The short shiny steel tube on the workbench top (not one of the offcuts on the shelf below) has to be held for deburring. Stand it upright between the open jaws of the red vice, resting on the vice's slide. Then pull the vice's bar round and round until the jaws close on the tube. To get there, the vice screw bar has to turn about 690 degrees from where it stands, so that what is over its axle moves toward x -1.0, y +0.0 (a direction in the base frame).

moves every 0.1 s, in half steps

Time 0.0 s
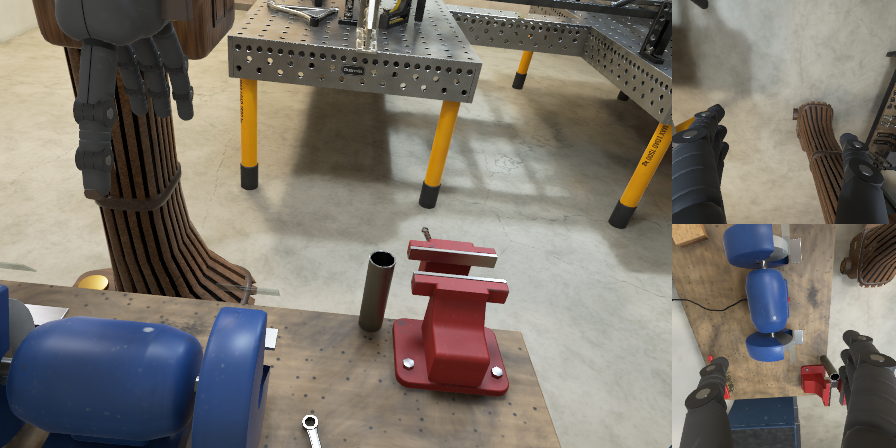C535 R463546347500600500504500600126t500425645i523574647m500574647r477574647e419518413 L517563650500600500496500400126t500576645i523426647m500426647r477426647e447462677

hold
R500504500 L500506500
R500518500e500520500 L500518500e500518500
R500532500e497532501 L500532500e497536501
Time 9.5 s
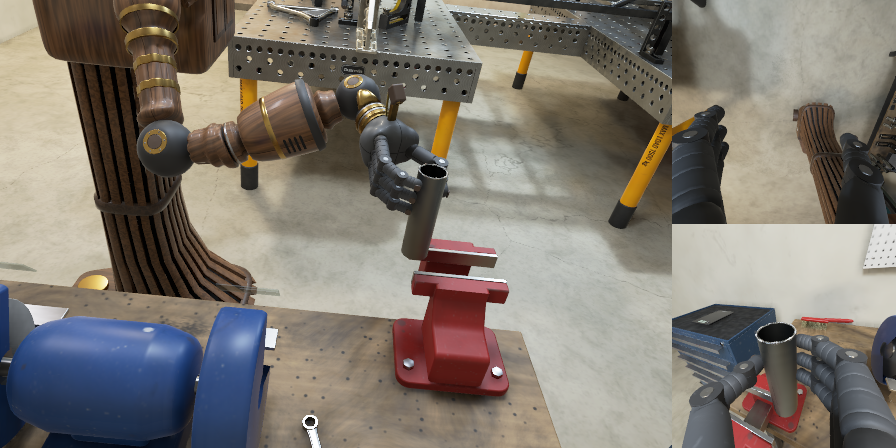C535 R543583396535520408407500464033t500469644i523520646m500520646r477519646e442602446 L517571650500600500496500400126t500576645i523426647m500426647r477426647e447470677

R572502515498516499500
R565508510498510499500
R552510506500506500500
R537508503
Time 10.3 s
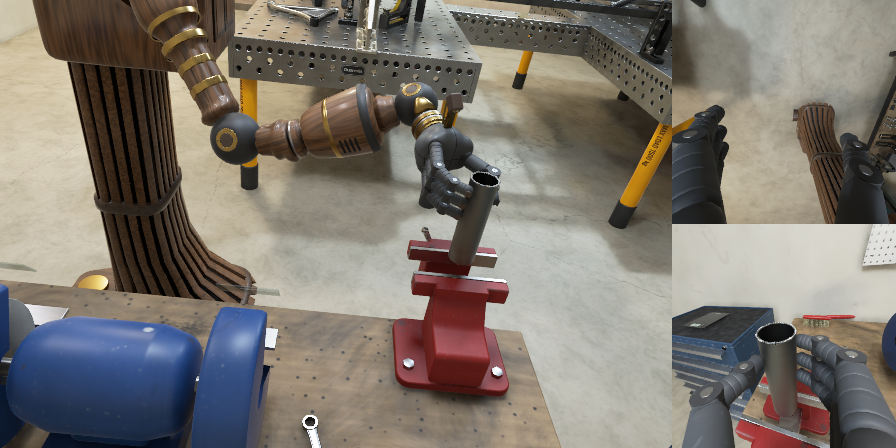C535 R560585398526520406404500473033t500469644i523520646m500520646r477519646e465603464 L517571650500600500496500400126t500576645i523426647m500426647r477426647e447470677

hold
hold
R497496501
hold
R497496501
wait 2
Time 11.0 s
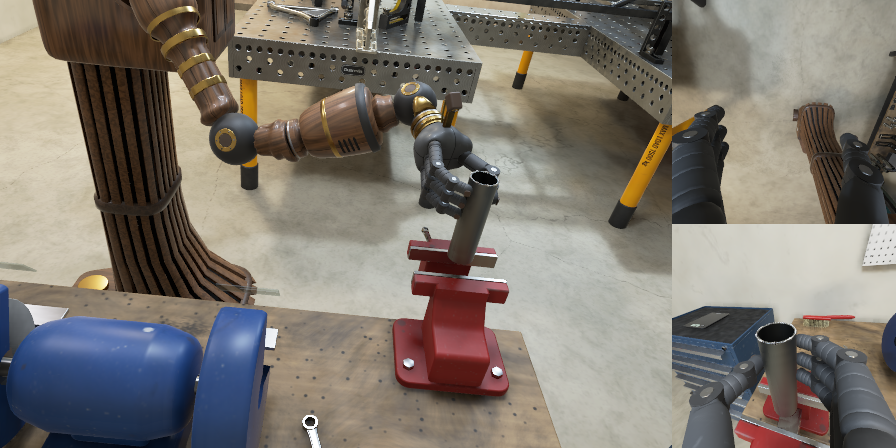C535 R560585398526519406404500473033t500469644i523520646m500520646r477519646e465603463 L517571650500600500496500400126t500576645i523426647m500426647r477426647e447470677

R498512499
R497528498501500498500
R497540498503500499500
R498544499
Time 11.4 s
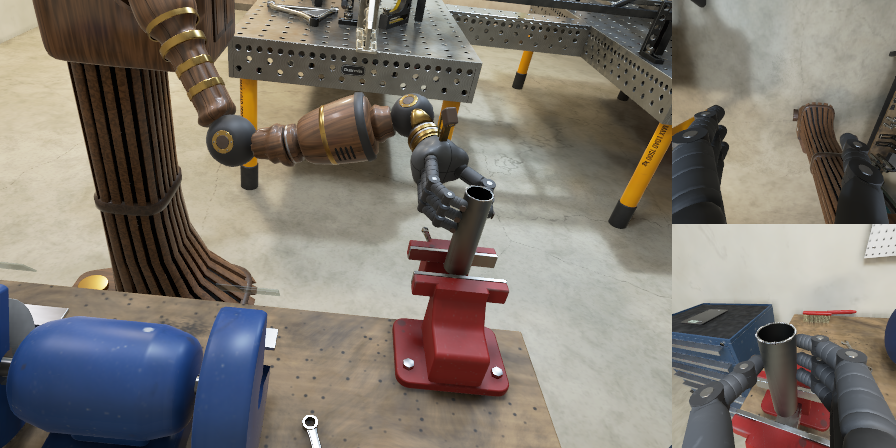C535 R560591398527520406404500473033t500469644i523520646m500520646r477519646e463604464 L517571650500600500496500400126t500576645i523426647m500426647r477426647e447470677

R497546501
R497544501
R499538502
R499532502
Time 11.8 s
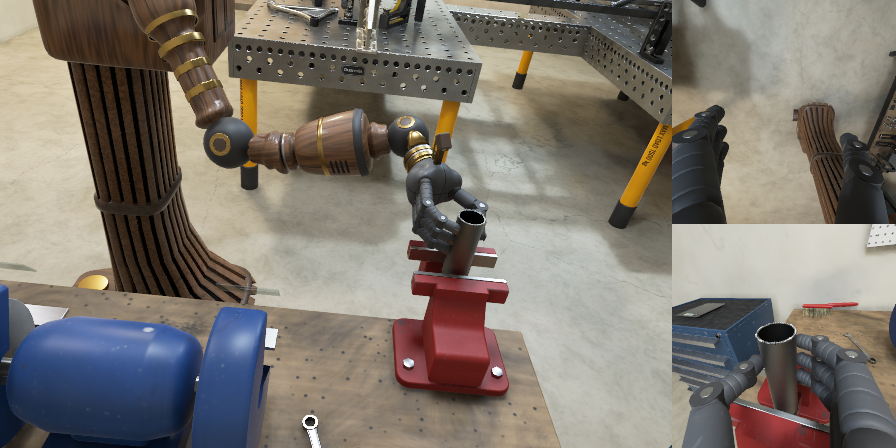C535 R560602398526521406404500473033t500469644i523520646m500520646r477519646e461606465 L517571650500600500496500400126t500576645i523426647m500426647r477426647e447470677

R499520502
R498512499
R500506500
R499500502
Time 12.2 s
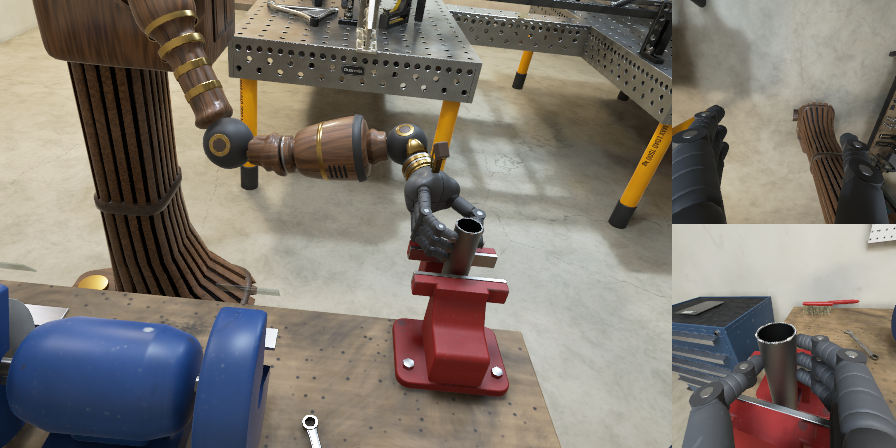C535 R560605397526520406404500473033t500469644i523520646m500520646r477519646e461607466 L517571650500600500496500400126t500576645i523426647m500426647r477426647e447470677

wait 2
Rt500524492i500486495m500486495r500487495
Rt500508498i500495499m500495499r500495499
Rt500499500i500501500m500501500r500501500
Rt500498500i500502500m500502500r500502500
Rt500498500i500503500m500503500r500504500
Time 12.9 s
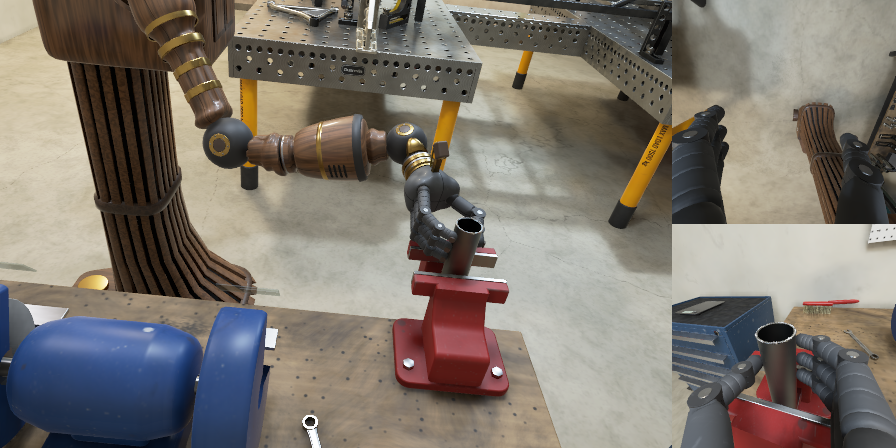C535 R560605398527521406404500473038t500466644i523522647m500522647r477521647e461607466 L517571650500600500496500400126t500576645i523426647m500426647r477426647e447470677

Rt500497500i500504500m500504500r500504500
Rt500489500i500515500m500515500r500515500
Rt500488500
Rt500493501
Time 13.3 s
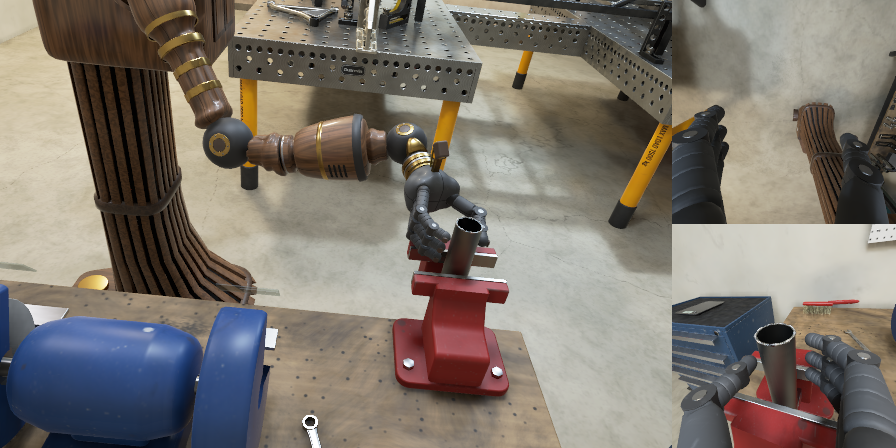C535 R560604398527520406404500473055t500459644i523532647m500533647r477532647e461607466 L517571650500600500496500400126t500576645i523426647m500426647r477426647e447470677

Rt500500501
R499500502t500499501i500506500m500506500r500506500
R494494515501504496500t500491500i500513500m500513500r500514500
R489488534501510491500t500482500i500521500m500521500r500521500
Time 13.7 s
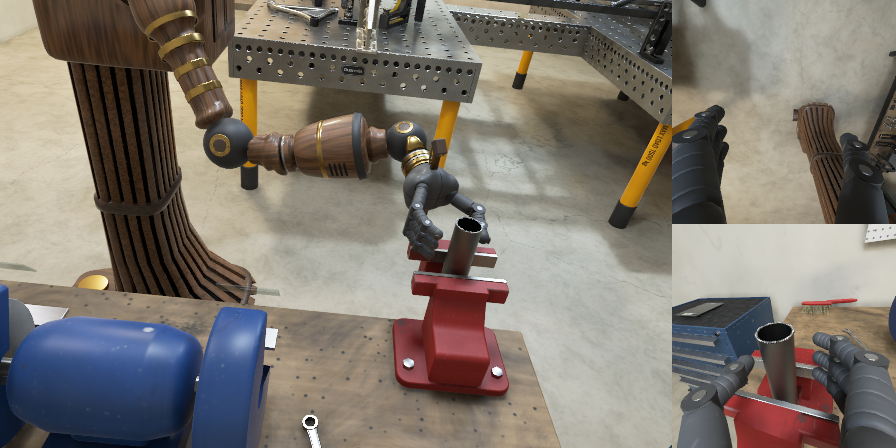C535 R559604399526520406403502474067t500456645i523541647m500541647r477541647e461607467 L517571650500600500496500400126t500576645i523426647m500426647r477426647e447470677

R482482548503514488500t500475500i500522500m500522500r500522500
R476480556505518486500t500474499i500522500m500522500r500522500
R475488558507522483500t500481499
R479498553512524479500t500489499i500510500m500510500r500510500
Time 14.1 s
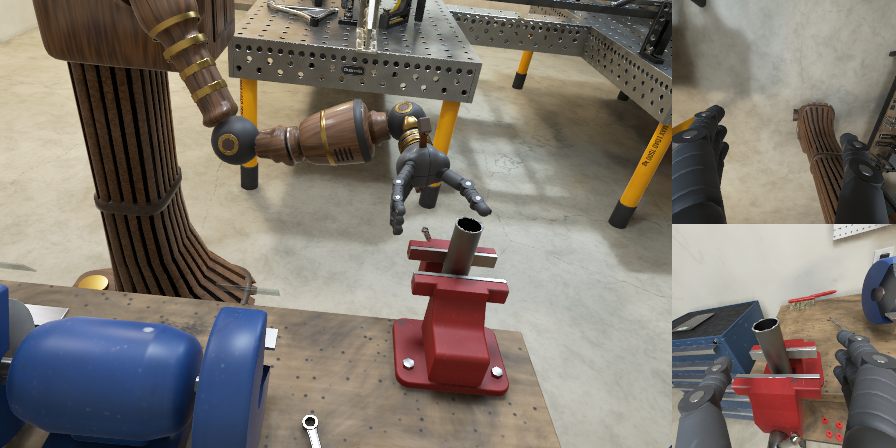C535 R554601411515522404402513487121t500429645i523567647m500568647r477567647e463610475 L517571650500600500496500400126t500576645i523426647m500426647r477426647e447470677

R482510544514522476500i500507499m500506499r500507499
R487522537515518474500
R492532533515516474500
R493538532515516474500r500501500
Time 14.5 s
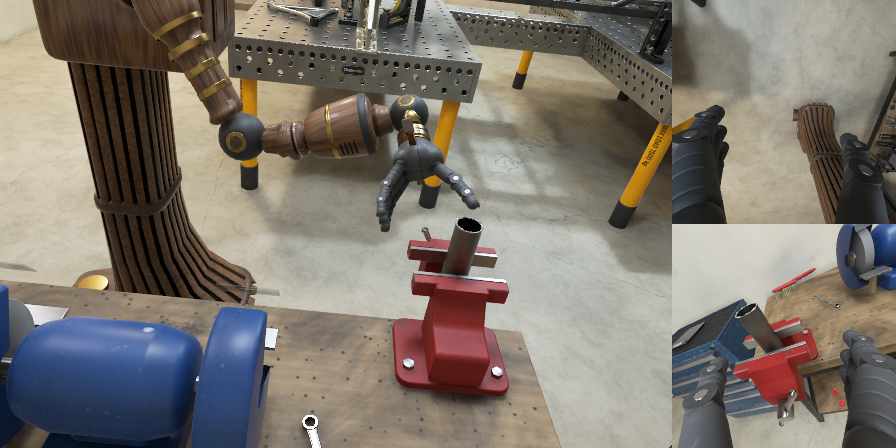C535 R551607421506532406407535506126t500425645i523574647m500573646r477574646e465611482 L517571650500600500496500400126t500576645i523426647m500426647r477426647e447470677

R495544533514516473500m500501500
R495550533514516473500
R495558535515518474500
R496560538514520476500
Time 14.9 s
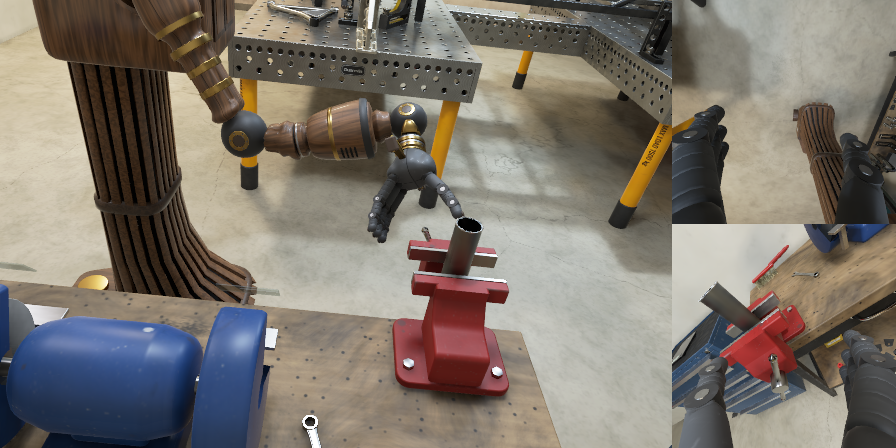C535 R550619428501542409418552523126t500424645i523574646m500574646r477574646e465612487 L517571650500600500496500400126t500576645i523426647m500426647r477426647e447470677

R499554538513518477500
R500546532512516482500
R499536526510514485500
R499526519506510487500
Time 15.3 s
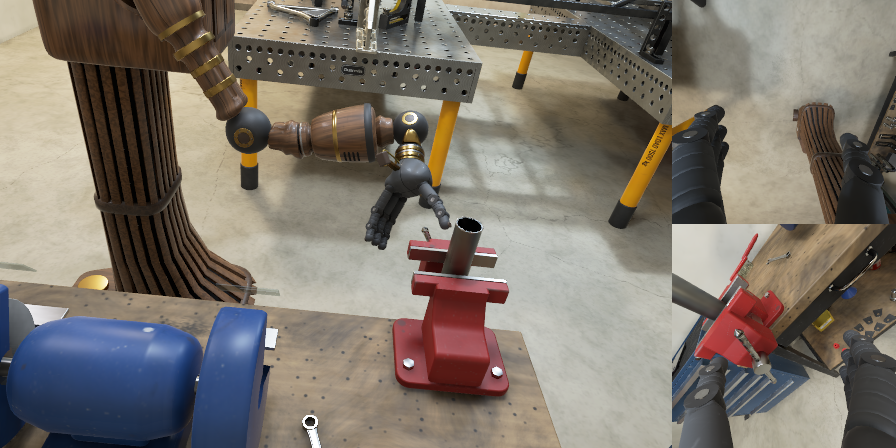C535 R549628435497548412428560536126t500424645i523574646m500574646r477574646e467612492 L517571650500600500496500400126t500576645i523426647m500426647r477426647e447470677

R499514509504504493500
hold
hold
R500498500500500500500
R499498497
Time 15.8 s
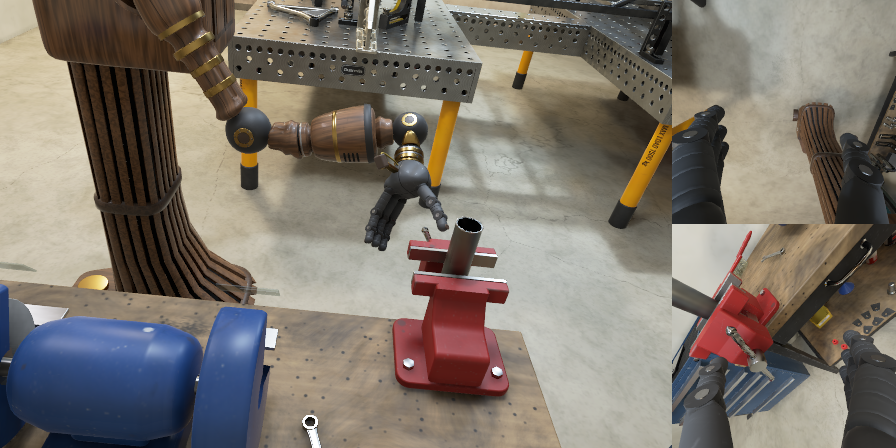C535 R549630436497550413431561538126t500424645i523574646m500574646r477574646e467612493 L517571650500600500496500400126t500576645i523426647m500426647r477426647e447470677

R497500479
R492500458
R478502458
R462508470
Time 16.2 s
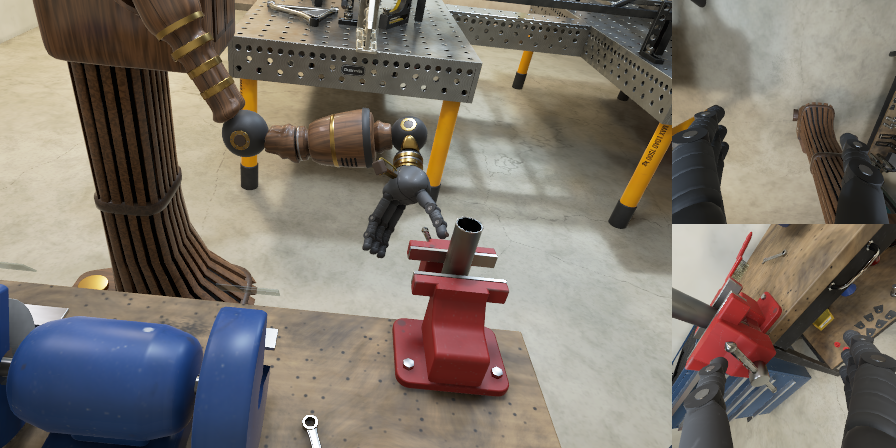C535 R547630429496550413431561538126t500424645i523574646m500574646r477574646e464612487 L517571650500600500496500400126t500576645i523426647m500426647r477426647e447470677

R451518486
R446530497
R447552500
R458572501t500505502
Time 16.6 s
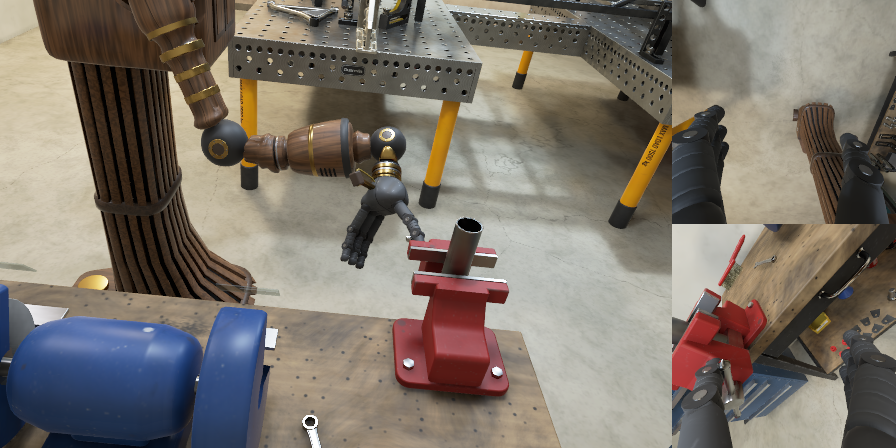C535 R537637427497550413430561537126t500420643i523574646m500574646r477574646e454617485 L517571650500600500496500400126t500576645i523426647m500426647r477426647e447470677

R484592499t500506503
R514600497t500508504
R542584499t500508504
R562562498t500509504
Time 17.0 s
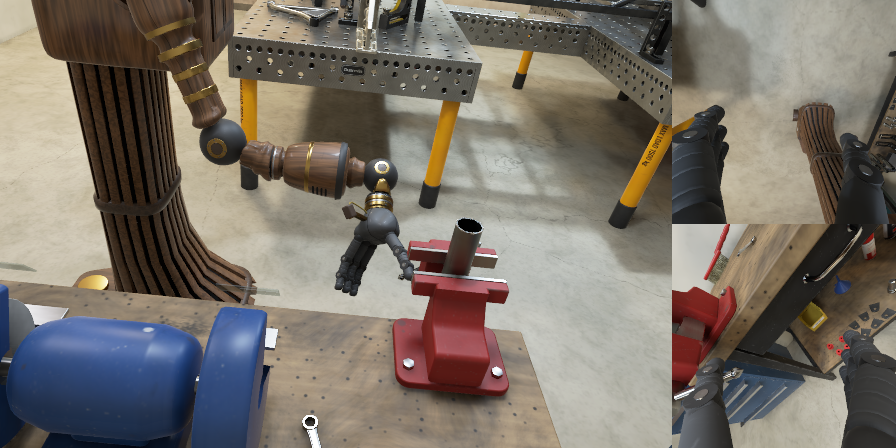C535 R538655427497549413431562538126t500422644i523574646m500574646r477574646e456617487 L516571650500600500496500400126t500576645i523426647m500426647r477426647e447470677

R572538498
R576512498t500506502
R579490498t500502501
R577462497t500499499
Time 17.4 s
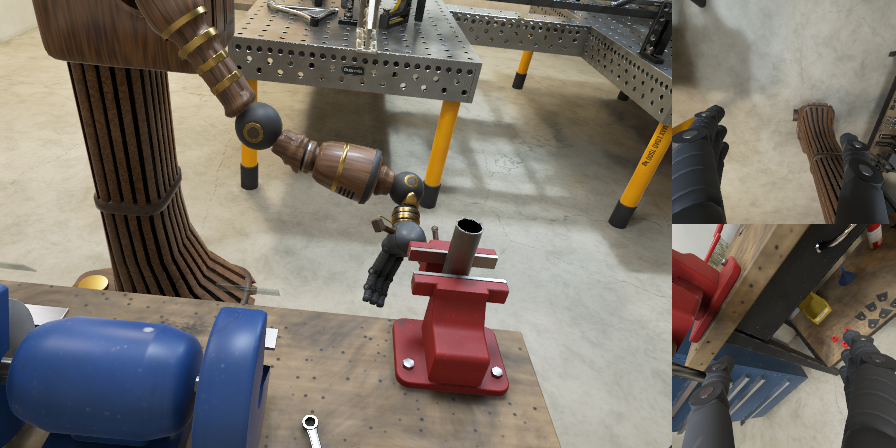C535 R554659426496549413431562538124t500432648i523574646m500574646r477574646e475605489 L517571650500600500496500400126t500576645i523426647m500426647r477426647e447470677

R570430497t500495498
R548410496t500491497
R518402498t500486495
R488404497t500485494
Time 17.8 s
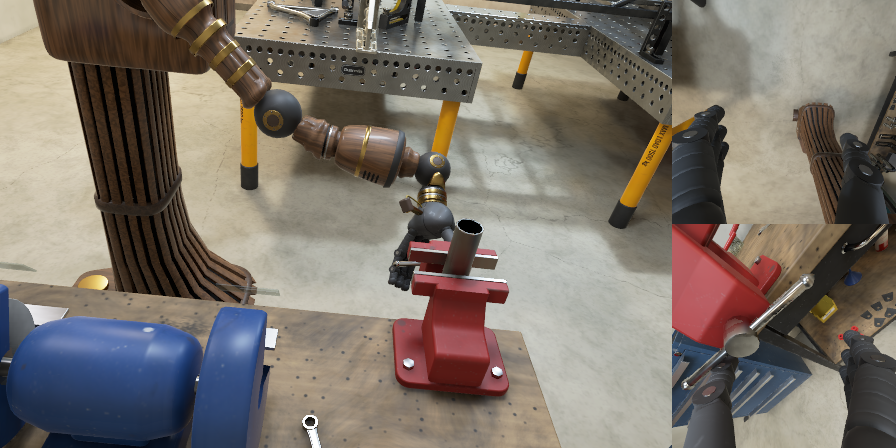C535 R563644426496550414430560538123t500434649i523574646m500574646r477574646e481600488 L517571650500600500496500400126t500576645i523426647m500426647r477426647e447470677

R458418498t500485493
R437434501t500487494
R418460500
R402490499
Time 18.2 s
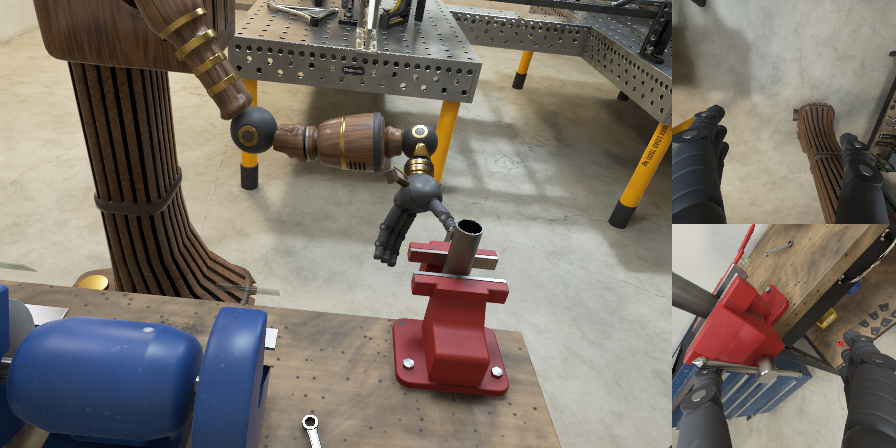C535 R554632426497550414430560538126t500420643i523574646m500574646r477574646e468610486 L517571650500600500496500400126t500576645i523426647m500426647r477426647e447470677

R405528498
R419560498t500503502
R450586500t500507504
R482600498t500511506
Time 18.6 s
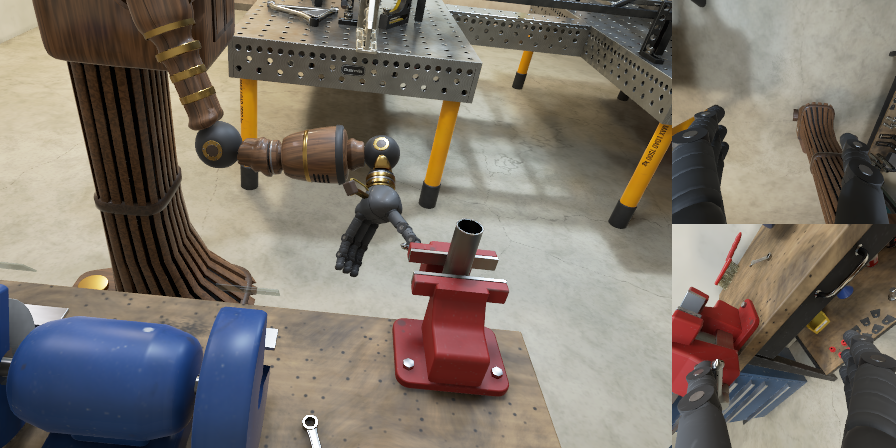C535 R535642426498549413431562537126t500412638i523574646m500574646r477574646e452618484 L516571650500600500496500400126t500576645i523426647m500426647r477426647e447470677

R519596496t500514507
R551584496t500515507
R568560495t500514506
R574530497t500512505
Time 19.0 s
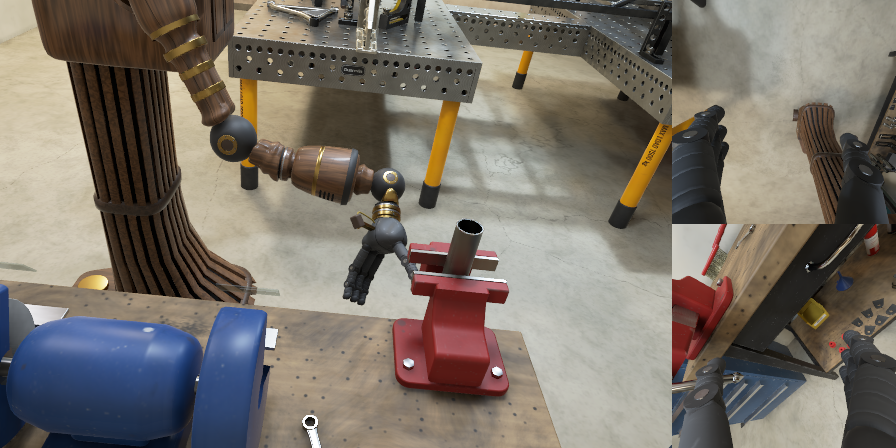C535 R543659425497549413432562538126t500424645i523574646m500574646r477574646e462613487 L516571650500600500496500400126t500576645i523426647m500426647r477426647e447470677

R579506498
R580476499
R579444498t500499500
R561416495t500494498
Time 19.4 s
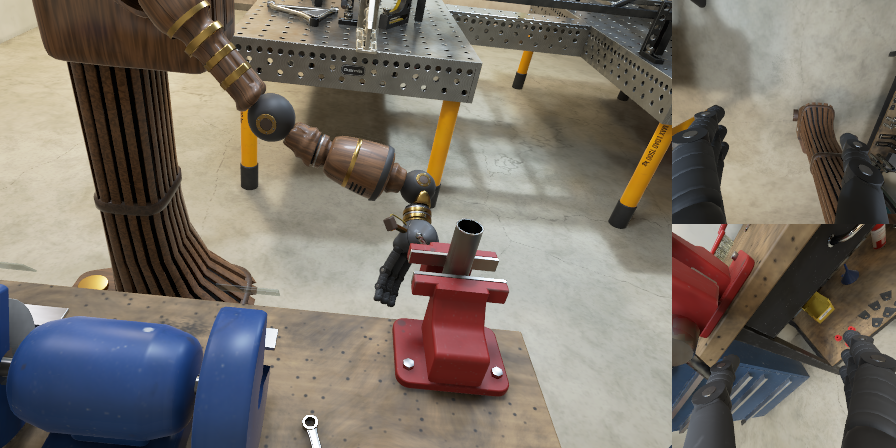C535 R559656424496550413431561538118t500438650i523574646m500574646r477574646e481600488 L517571650500600500496500400126t500576645i523426647m500426647r477426647e447470677

R534398496t500488496
R501398496t500485494
R471408497t500482493
R448426499t500483493
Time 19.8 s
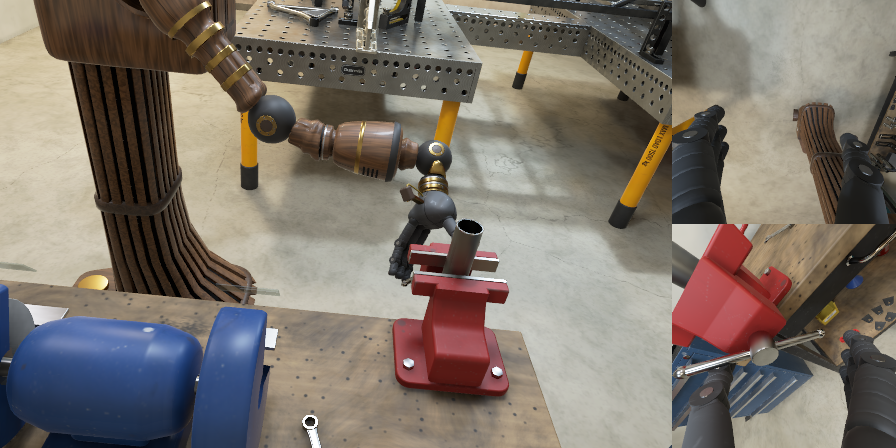C535 R561637424497551414429560538126t500430647i523574646m500574646r477574646e477603486 L517571650500600500496500400126t500576645i523426647m500426647r477426647e447470677

R425450500t500486494
R405476501
R402514499
R410548497t500501500
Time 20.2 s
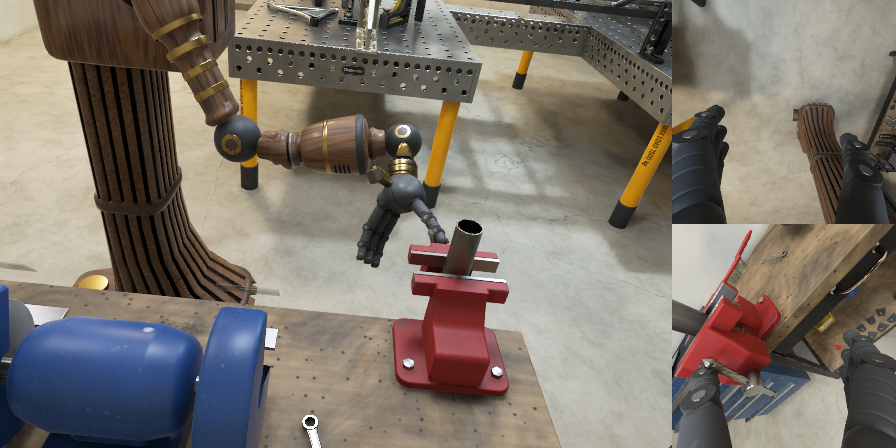C535 R543633425498550414430561537126t500414640i523574646m500574646r477574647e459614483 L517571650500600500496500400126t500576645i523426647m500426647r477426647e447470677

R436576498t500505503
R466594496t500510505
R504598498t500512506
R536592497t500515507
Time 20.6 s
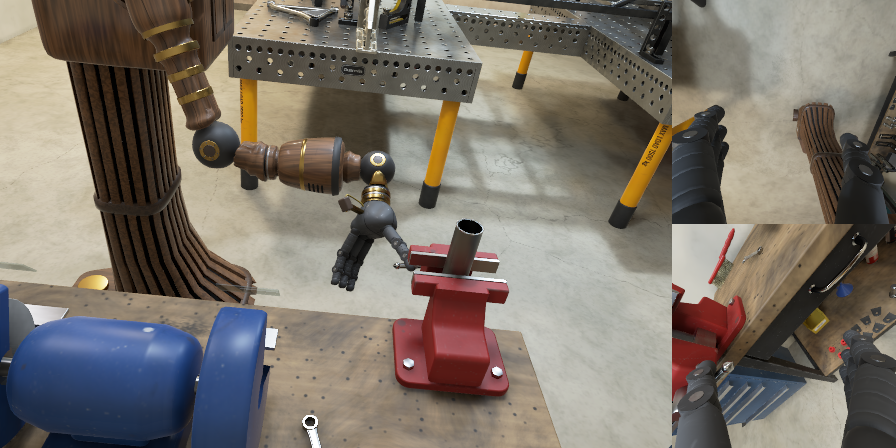C535 R535650424497549413431562537126t500415640i523574646m500574646r477574647e452618484 L516571651500600500496500400126t500576645i523426647m500426647r477426647e447470677

R555568497t500515507
R563546497t500513506
R560522500t500510504
R552504501
